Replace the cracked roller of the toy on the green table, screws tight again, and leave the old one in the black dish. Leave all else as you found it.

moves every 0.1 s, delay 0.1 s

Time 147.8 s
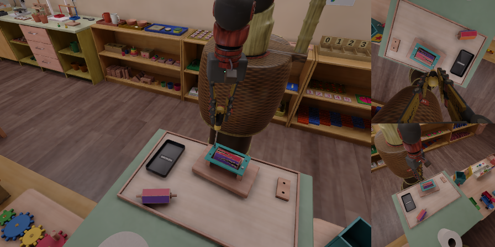C541 R526595370500600500400500500024e546436420

hold
R500501502500488500500
R500501502500477500500
R500501503499472500500
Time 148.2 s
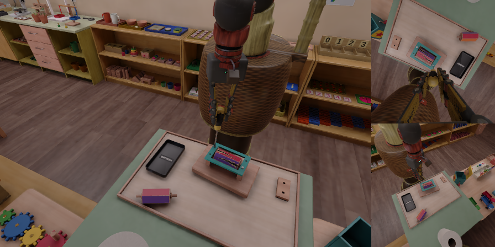C541 R526595370500600500401500489024e546436420

R500501503499471500500
R500501502500471500500
R500501501500471500500
R500501502500470500500
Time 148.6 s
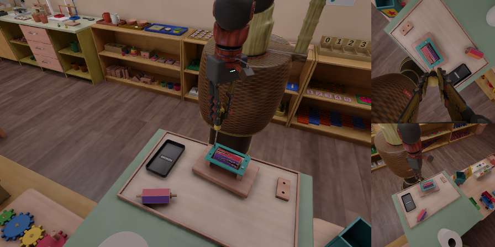C541 R526595370500600500413500451024e546436420

R500501502499470500500
R500501502499471500500
R500501502499471500500
R500501502499471500500
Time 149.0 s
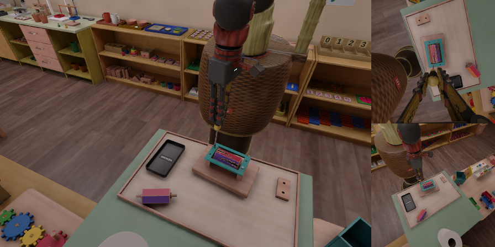C541 R527595371500600500441500419024e546436420

R500501502499471500500
R500501501499470500500
R500501501499470500500
R500501501499471500500
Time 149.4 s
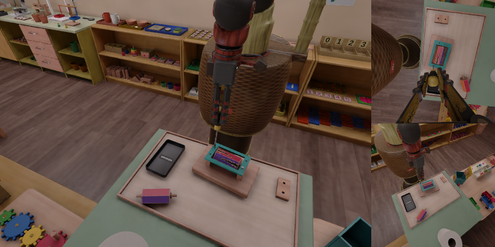C541 R527595371500600500479500402024e546436420

R500501502499469500500
R500501502499458500500
R500501502499447500500
R500501502499441500500
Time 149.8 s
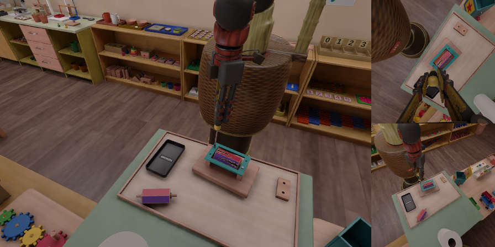C541 R527595371500600501532501405024e546436420

R500501502499439500500
R499501502499439499500
R499501501499440499500
R499501501499440499500
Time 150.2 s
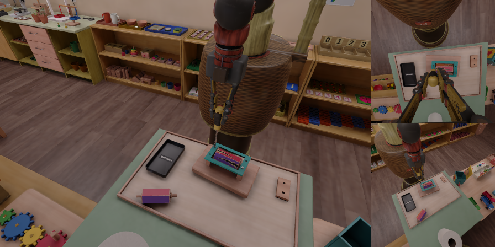C541 R526595372500600500593500463024e546436421

R500501501499439499500
R500501501499439499500
R500501501499439499500
R500500501499439499500
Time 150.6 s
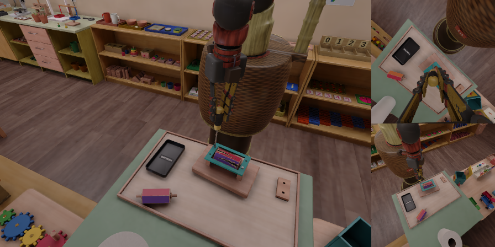C541 R526595371499600500589500547024e546436421

R500500501499439499500
R501500501500440499500
R501500500500440499500
R501500500500439499500
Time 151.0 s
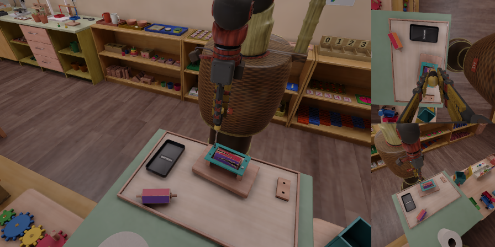C541 R526595371499600500522500598024e546436421

R501500501500439499500
R501500501500440499500
R501500502500444500500
R500499502500464500500
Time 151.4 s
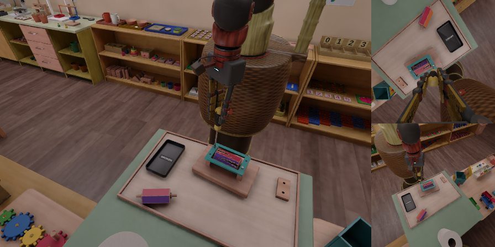C541 R526595371500600500440500580024e546436420

R500499502500486500500
hold
R500499501500500499500
hold
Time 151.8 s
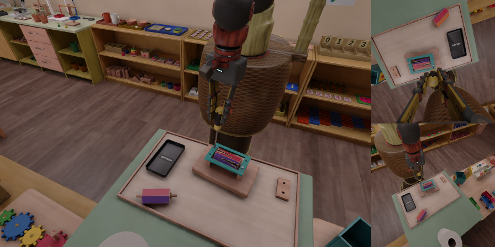C541 R526595371500600500424500565024e546436421

hold
R500495502
R500491501500501500500
R500490497500509500500
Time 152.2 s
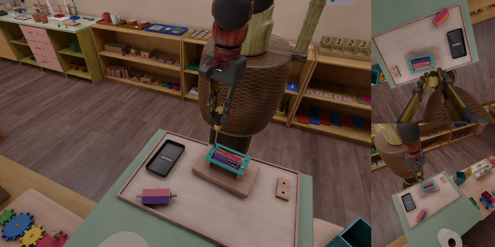C541 R526595371500600500424500565024e546436421

R499493492500520500500
R499493484500535499500
R500493478500548499500
R501494475500554500500
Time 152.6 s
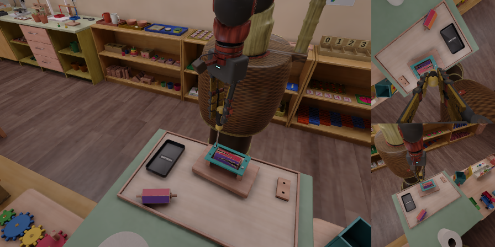C541 R526592366501600500453500588024e546435420

R501497476500556500500
R500498477498557498500
R499498479497557496500
R497498482496556494500
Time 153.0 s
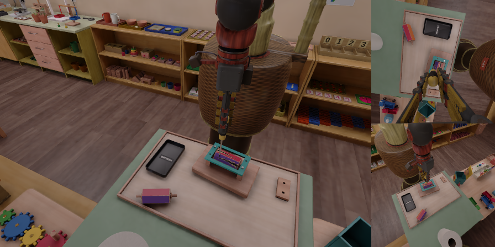C541 R527591355502600499532501595024e546437415

R497500483495556493500
R500504485493556494500
R504508487493554496500
R507508490494543498500
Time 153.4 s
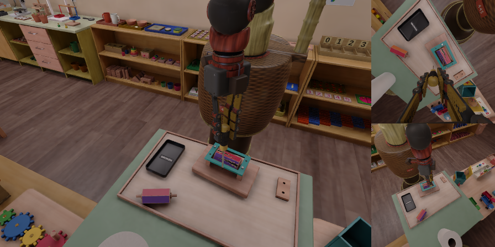C541 R526593348505599488591500542024e544438413

R508507492495531500500
R508506493496525501500
R508507494496524501500
R507507493496523501500
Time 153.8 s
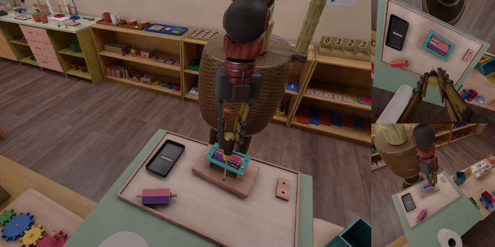C541 R530596344498598480600502496024e546439410

R507506493496522500500
R507505494496522500500
R507504494496522501500
R507504494497522501500
